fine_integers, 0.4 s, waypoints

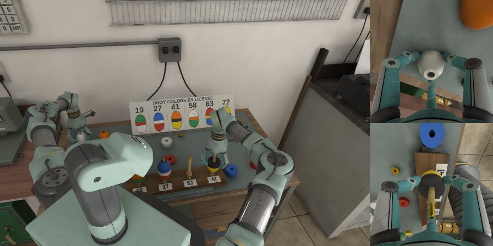R 561 12 129, 0 0 -100, -96 -28 0, 50, tips 0 -32 146, 29 17 146, -29 16 147. L 398 716 27, 0 0 -100, 27 -96 0, 53, tips 0 34 147, 30 -17 147, -30 -17 147. Base. Camera -85 -223 890, 66 40 -63, 54 -84 3
56072,1184,12871,-25173,18786,-9,4974,0,-3220,14601,2880,1665,14643,-2875,1649,14673,39822,71635,2704,-31077,-4354,13,5310,0,3408,14667,3042,-1748,14684,-2975,-1742,14659,0,0,0

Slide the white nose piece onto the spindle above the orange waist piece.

56160,1168,14143,-25680,18151,16,6187,0,-4054,14612,3593,2091,14647,-3603,2075,14678,39402,69356,7107,-30920,-5432,58,3324,0,633,13463,-358,168,12788,345,164,12853,-2,23,-4
